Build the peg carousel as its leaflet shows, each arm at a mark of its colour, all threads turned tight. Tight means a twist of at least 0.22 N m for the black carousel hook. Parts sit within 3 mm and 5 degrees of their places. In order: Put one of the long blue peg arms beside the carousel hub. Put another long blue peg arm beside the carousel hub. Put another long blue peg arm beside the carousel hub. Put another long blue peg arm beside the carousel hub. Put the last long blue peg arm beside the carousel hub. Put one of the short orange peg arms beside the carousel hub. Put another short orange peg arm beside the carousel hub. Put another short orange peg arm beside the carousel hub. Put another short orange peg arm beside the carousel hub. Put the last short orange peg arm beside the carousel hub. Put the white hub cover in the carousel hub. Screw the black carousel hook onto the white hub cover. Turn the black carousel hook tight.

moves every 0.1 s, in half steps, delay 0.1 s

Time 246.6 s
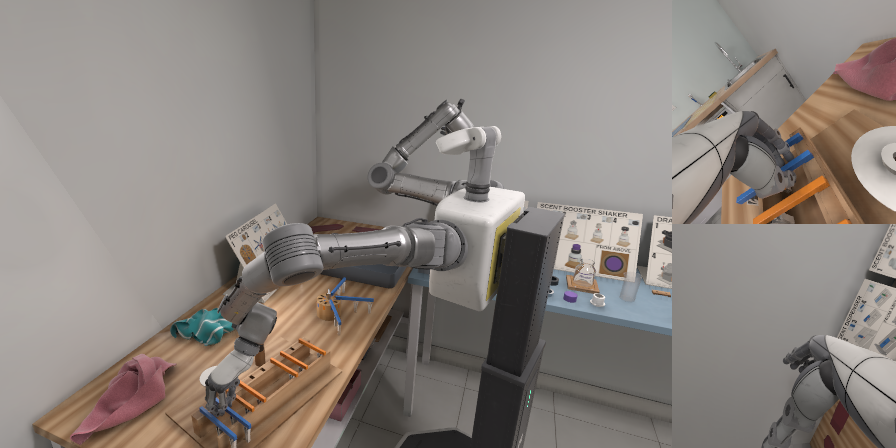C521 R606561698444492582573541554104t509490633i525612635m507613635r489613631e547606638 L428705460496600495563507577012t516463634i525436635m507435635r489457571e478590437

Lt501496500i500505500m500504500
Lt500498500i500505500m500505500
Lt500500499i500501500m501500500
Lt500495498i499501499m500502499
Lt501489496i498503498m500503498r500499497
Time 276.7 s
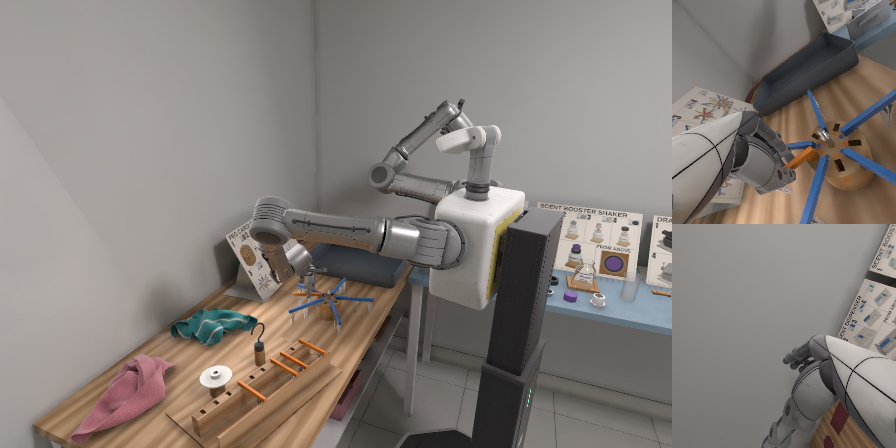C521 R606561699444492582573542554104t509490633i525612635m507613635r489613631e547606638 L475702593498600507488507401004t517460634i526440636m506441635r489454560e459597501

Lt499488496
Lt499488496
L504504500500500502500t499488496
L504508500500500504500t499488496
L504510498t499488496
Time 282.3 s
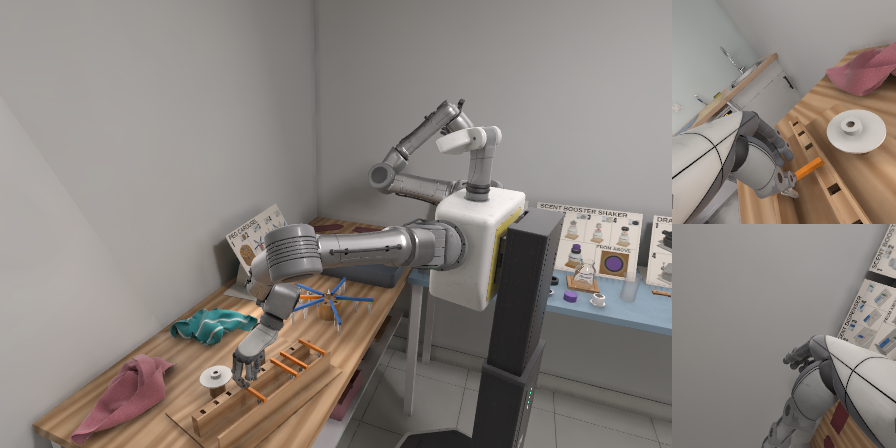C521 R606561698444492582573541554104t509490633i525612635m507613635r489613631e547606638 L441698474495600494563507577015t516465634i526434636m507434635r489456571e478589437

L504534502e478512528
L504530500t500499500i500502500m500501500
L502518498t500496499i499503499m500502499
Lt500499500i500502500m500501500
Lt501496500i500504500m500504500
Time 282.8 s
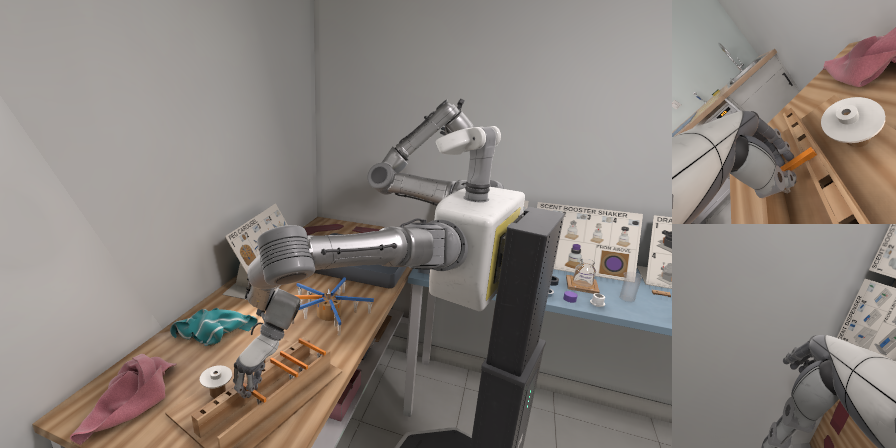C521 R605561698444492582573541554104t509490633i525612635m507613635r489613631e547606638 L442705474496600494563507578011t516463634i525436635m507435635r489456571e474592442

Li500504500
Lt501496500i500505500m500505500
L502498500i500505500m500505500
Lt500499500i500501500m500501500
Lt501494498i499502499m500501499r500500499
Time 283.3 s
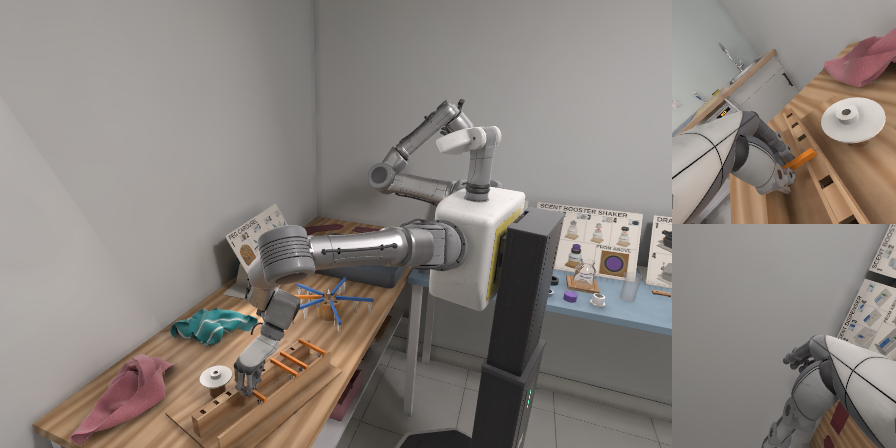C521 R606561698444492582573542554104t509490633i525612635m507613635r489613631e547606638 L442705474496600494563507578005t517461635i526440636m507440636r489456571e474592442

Lt501488496i499504497m499503497r500500497
L502496500t501486495i499506497m499505497
L502484500t501488496r500500497
L504468500t501488496i498507498m500506498r500500497
L504452500t501488496r500500497
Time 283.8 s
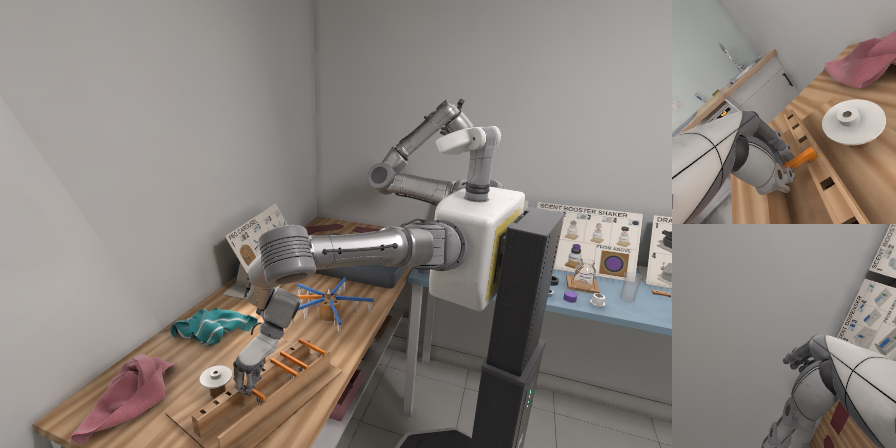C521 R605561698444492582573541554104t509490633i525612635m507613635r489613631e547606638 L442703474496600494563507578004t517459634i526440635m506439635r489456568e475592441

L502438500t501488497r500500497
L504416500t501488496r500499497
L504392504500498500500t501488496r500499497
L511382521500488500500t501488496r500499497
L519386547500476500500t501488496
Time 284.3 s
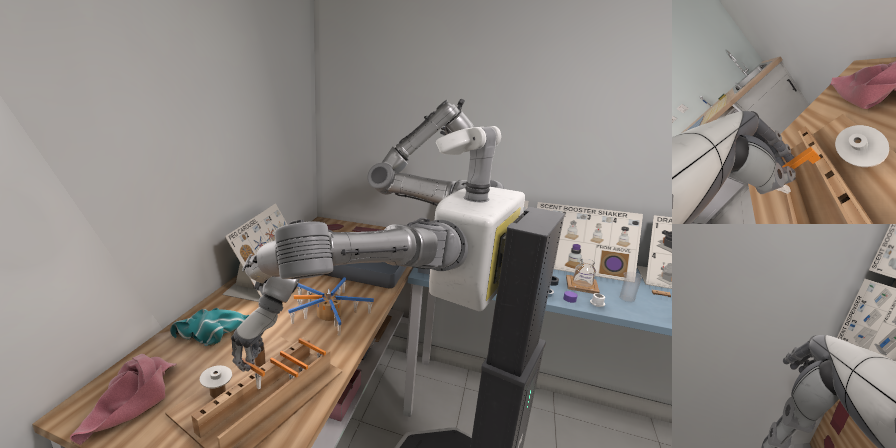C521 R606561698444492582573541554104t509490633i525612635m507613635r489613631e547606638 L442681475495600494561507579004t517459634i525440635m507440635r489455563e484585432

L527418582500458498500t501488496r500499498e452480565
L535456612500444498500t501488496e418490620
L540482628498436498500t501488496r500499499e411500642
L545494631498432498500t500488496e423510647
L548498629500432498500t500488496e441504648
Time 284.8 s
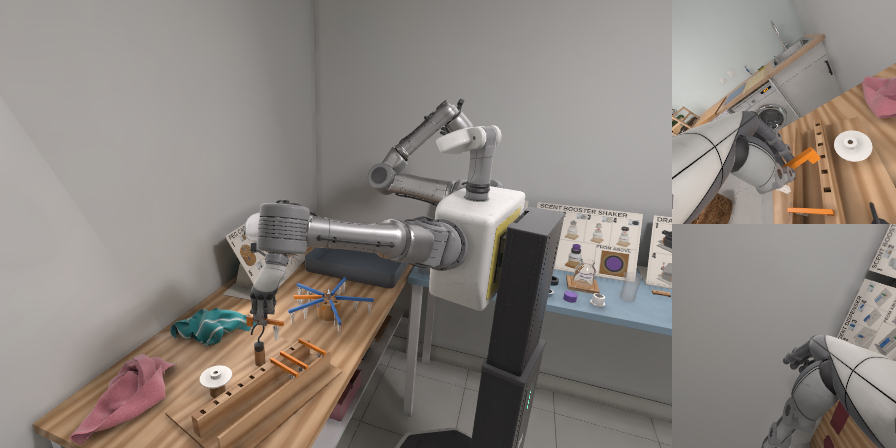C521 R605561699444492582573541554104t509490633i525612635m507613635r489613631e547606637 L450666501498600493520507598004t517459634i525440635m507440635r489454560e473581450

L550498627500432498500t500488496e459494645
L548498629500432500500t500488496e471500634
L547498631502432500500t500488496e480516618
L546500629502432500500t500488496
L546502629502432500500t500488496
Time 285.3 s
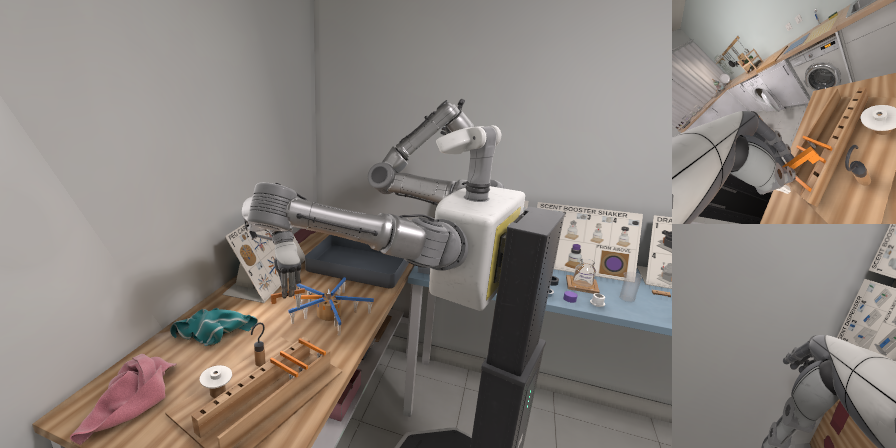C521 R606561699444492582573542554104t509490633i525612635m507613635r489613631e547606638 L463666535502600493458507590004t517459634i525440635m507440635r489454560e462582486

L546502627502432498500t500488496
L546500627502432498500t500488496
L548500627502432500500t500488496e503528570
L548500627504432502500t500488496e504530562
L546500627504432500500t500488496
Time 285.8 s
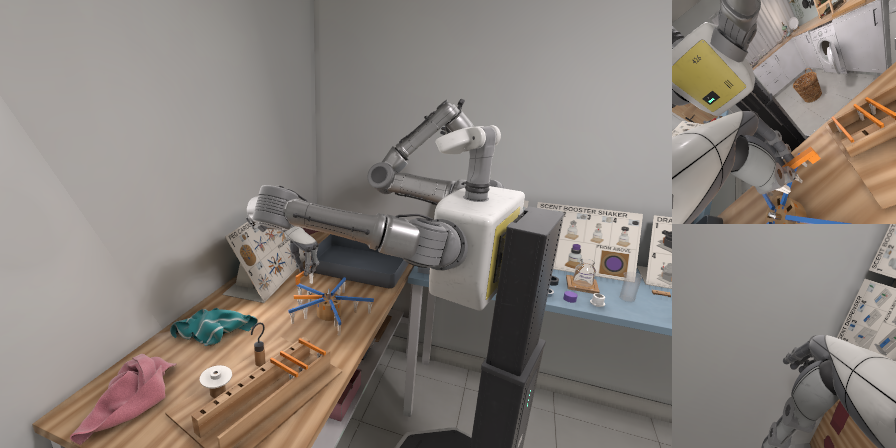C521 R606561699444492582573542554104t509490633i525612635m507613635r489613631e547606638 L475666570506600495413507548004t517459634i525440635m507440635r489454560e461590508

L546502625502430500500t500488496
L546506625502430500500t500488496
L546514621504434500500t500488496
L538544596504448500500t500488496
L526574566504462500500t500488496
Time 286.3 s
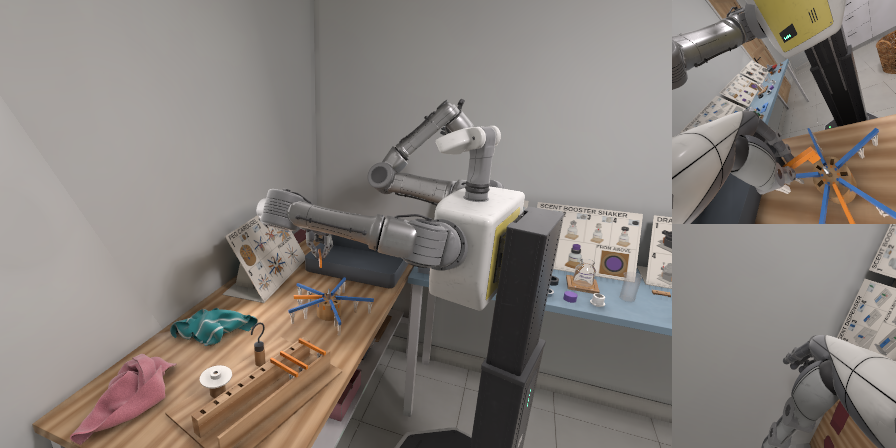C521 R606561699444492582573542554104t509490633i525612635m507613635r489613631e547606638 L486668603507600499401507489004t517459634i525440635m507440635r489454560e464597522

L514584535504478500500t500488496
L507578510t500488496
L504576500t499488496
L502572498t499488496
L502558498t499488496
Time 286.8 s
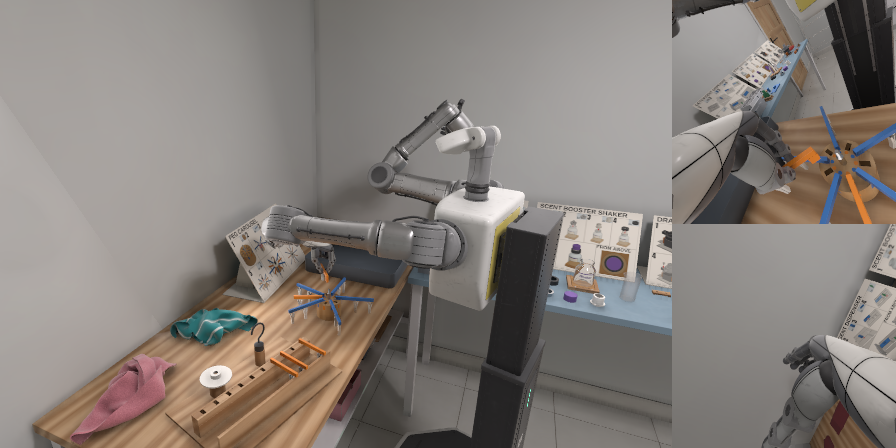C521 R606561699444492582573542554104t509490633i525612635m507613635r489613631e547606638 L489690610508600501403508477004t517459634i525440635m507440635r489454560e465610528

L502542498t499488496
L502522498t499488496
Lt499488496
L502498498t499488496
Lt499488496
Lt499488496
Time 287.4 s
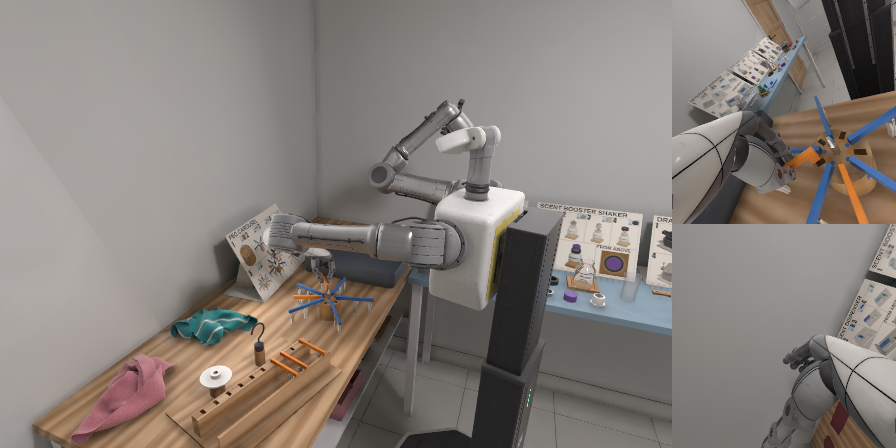C521 R606561699444492582573542554104t509490633i525612635m507613635r489613631e547606638 L489697610507600502403507477004t517459634i525440635m507440635r489454560e465617529

L502504496504500500500t499488496
L501508492508502499500t499488496
L501512492506502498500t499489496
L502516496t499489496
L502516498t499488496
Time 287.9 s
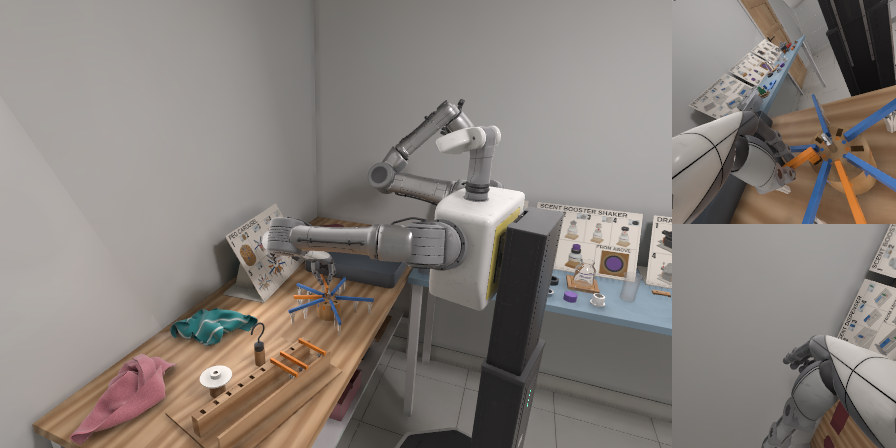C521 R606561699444492582573542554104t509490633i525612635m507613635r489613631e547606638 L489700609508600505403509478004t517460634i525440635m507440635r489454560e465618527

L502514500t499488496i499506498
L502508498t499488496
L502502498t499488496
Lt499488496
Lt499488496
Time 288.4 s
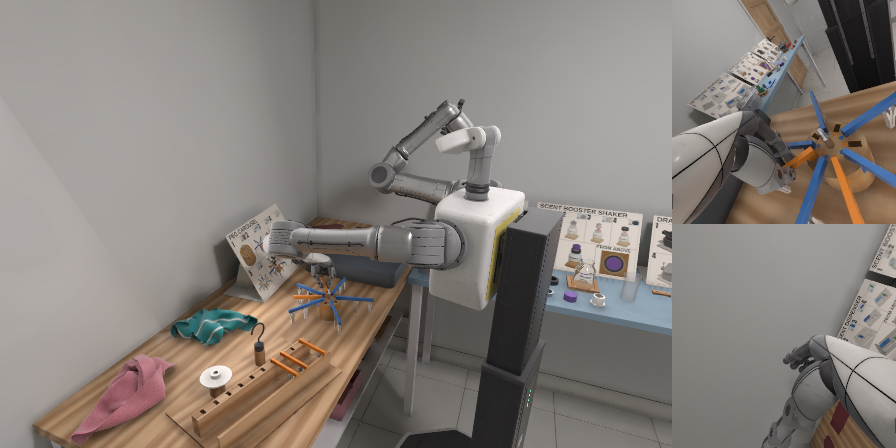C521 R606561699444492582573542554104t509490633i525612635m507613635r489613631e547606638 L489703609508600505403509478004t517460634i525440635m507440635r489454560e465621527

Lt499488496
L502502498502498500500t499488496
L502508498t499488496
L500510496504498502500t499488496
L500510498t499491497i499505498m499504498
Lt499496499i500502499m500502499
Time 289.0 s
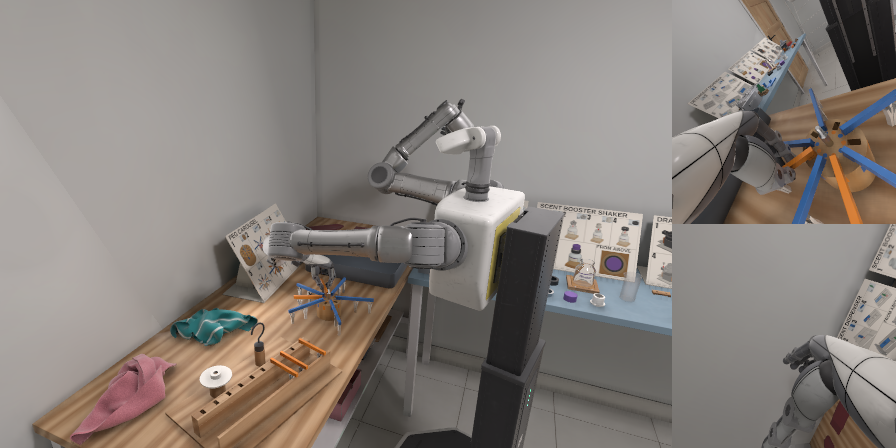C521 R606561699444492582573542554104t509490633i525612635m507613635r489613631e547606638 L489704609508599507403509477004t517460634i525440635m507440635r489454560e465622526

L502500498t500501500i500499500m500499500
hold
Lt500501500i500499500m500499500
Lt500501500i500499500m500499500
Lt500502500i500497500m500497500
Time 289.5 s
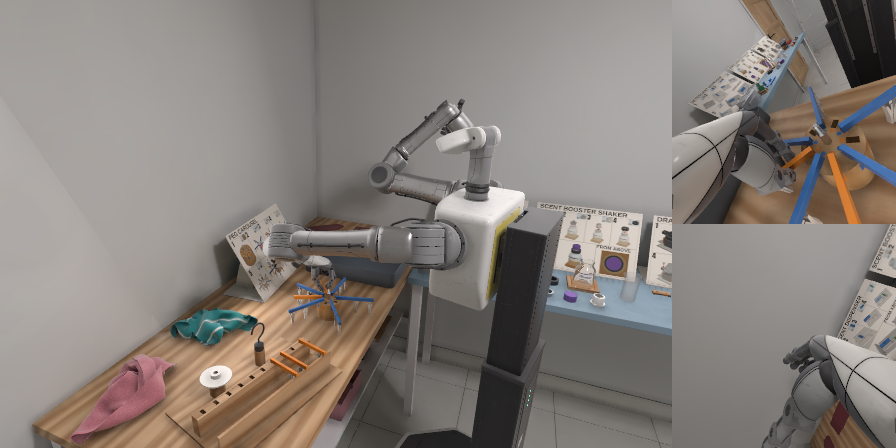C521 R606561699444492582573542554104t509490633i525612635m507613635r489613631e547606638 L489705609508599507403509477007t517462634i526438636m507438635r489454560e465623526

Lt499504500i500496500m500496500
Lt500503500r500501503
Lr500501506
Lr500501506
Lr500501506
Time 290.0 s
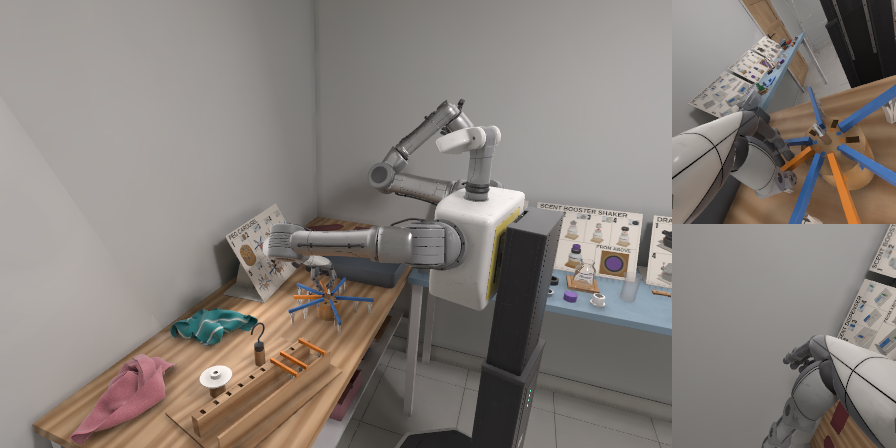C521 R606561699444492582573542554104t509490633i525612635m507613635r489613631e547606638 L489705609508599507403509477015t516465634i526434636m507434636r489455564e465623526

L500498498r500501505
Lr500501504
L500496498
L502482498
L502466496
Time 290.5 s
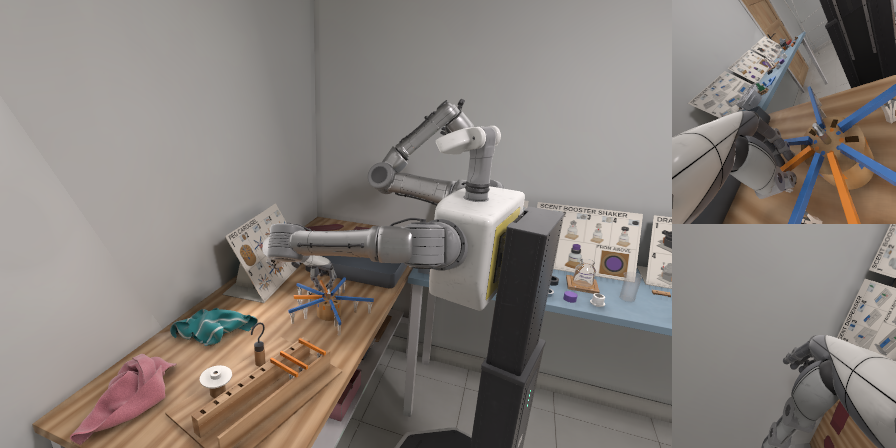C521 R606561699444492582573542554104t509490633i525612635m507613635r489613631e547606638 L489705609508599507403509477015t516465634i526434636m507434636r489456571e465623526

L499442488500506500500
L494426472500518500500e493450492
L486440435500540500500e491454489
L477466399498564500500
L470486376496580500500
